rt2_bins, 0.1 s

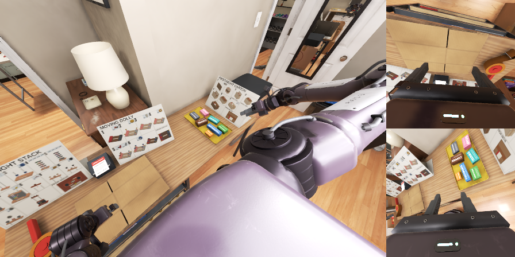R 269 -663 335, 61 23 -75, -29 -82 -49, 50. L 410 164 219, 34 0 -94, 0 100 0, 110. Base. Head -46 50. Camera 105 -55 857, 45 -46 -77, -72 -70 0

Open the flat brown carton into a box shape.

0 128 128 128 128 128 128 139 128 128 128 128 128 128 0 128 142 126 128 128
